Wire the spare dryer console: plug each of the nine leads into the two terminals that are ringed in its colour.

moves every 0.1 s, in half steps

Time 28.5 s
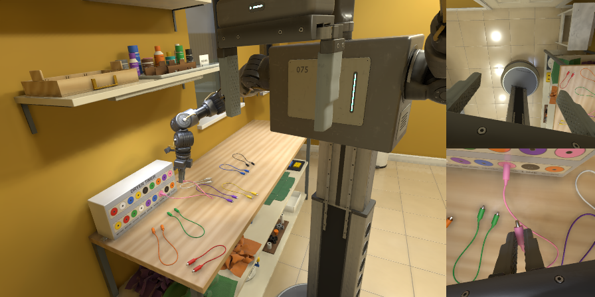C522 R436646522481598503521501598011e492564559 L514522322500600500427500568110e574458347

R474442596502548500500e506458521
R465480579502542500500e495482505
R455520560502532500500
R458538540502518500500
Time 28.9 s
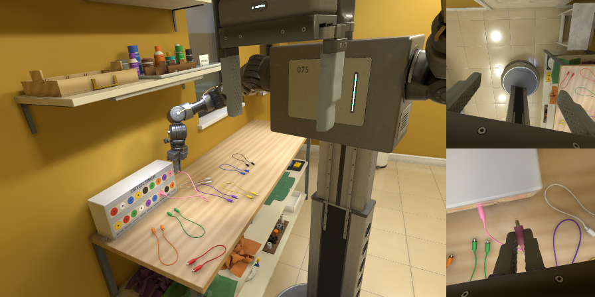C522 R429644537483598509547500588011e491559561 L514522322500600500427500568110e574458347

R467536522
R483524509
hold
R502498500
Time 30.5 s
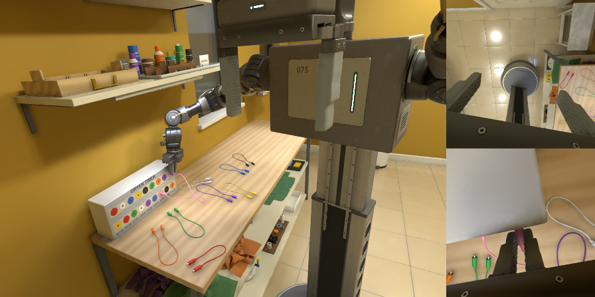C522 R423647541483598509548500588011e487560558 L514522322500600500427500568110e574458347

R496500501
hold
hold
R494500503
R490500504
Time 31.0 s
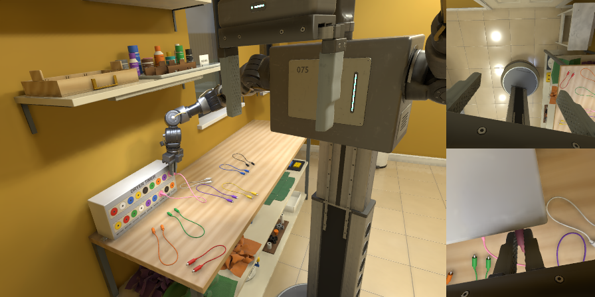C522 R423647541483598509548500588011e487560558 L514522322500600500427500568110e574458347

R489500506
R485500507
R481500509
R479500510
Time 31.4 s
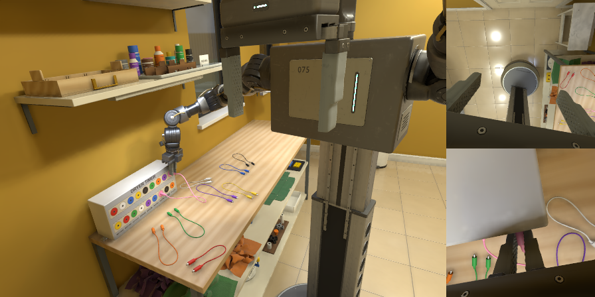C522 R422647541484598509547500588011e486560557 L515522322500600500427500568110e574458347

hold
R483498507
hold
hold
R490498504
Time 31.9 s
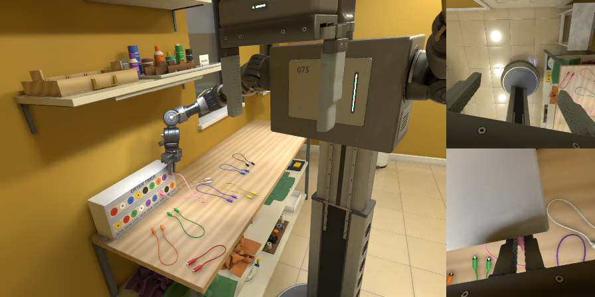C522 R421648541484598509547500588011e485560557 L514522322500600500427500568110e574458348

R496498501
R500498498
R504498497
hold
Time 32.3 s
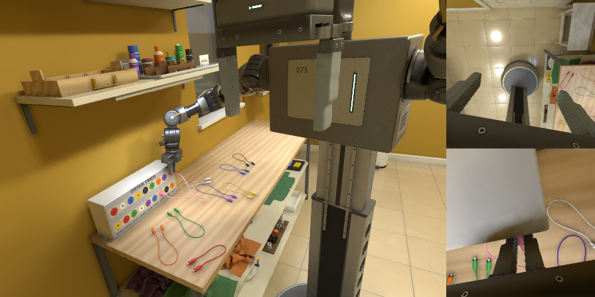C522 R421648541483598510548500588011e487560558 L513522322500600500427500568110e574458348

hold
R504498497500500500516
hold
hold
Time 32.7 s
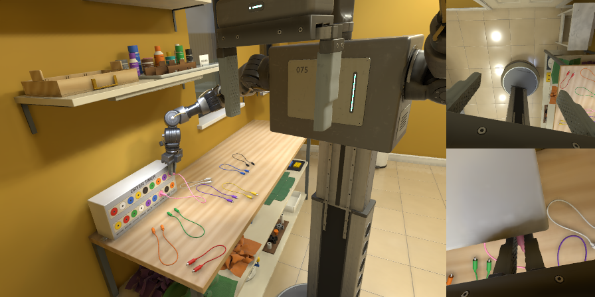C522 R421648541482598510548500588018e487560558 L514522322500600500427500568110e574458348

hold
R504494497
R510474488
R516456473503502504500
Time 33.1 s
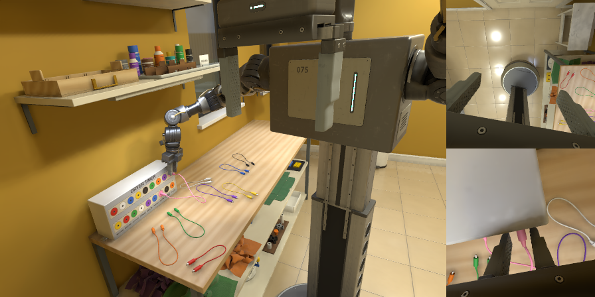C522 R422645540482598510548500588027e487560558 L514522322500600500427500568110e574458347

R504466437509508515500
R485492401514514524500
R472514391516516526500
R465526398516516526500
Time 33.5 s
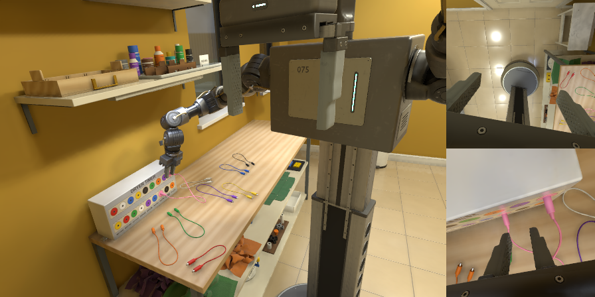C522 R421642523470593520555499584027e481562553 L514521322500600500427500568110e574458348

R468536408514516522500
R476548407513516518500
R493558410508514513500
R516570424500512502500e518594424
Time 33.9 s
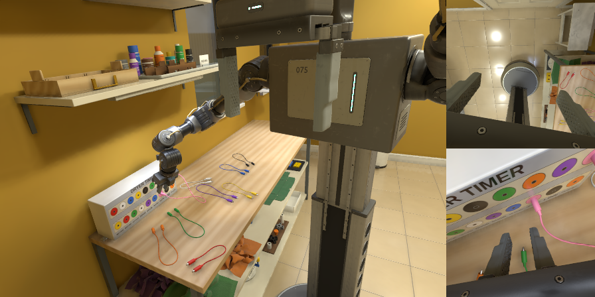C522 R415652504461586533564500577027e472578534 L513522322500600500427500568110e574458348

R532574448493510493500e545582454
R535568470490506491500e549560478
R526546487493504493500e535532494
R514522498e518512499
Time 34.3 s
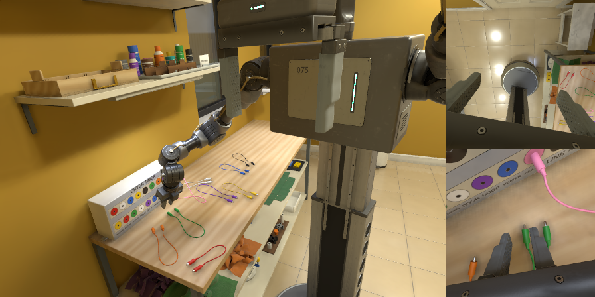C522 R421666496467589531568500573027e480591527 L514522322500600500427500568110e574458347

R504506499498500498500e504502501
hold
R500498498
hold
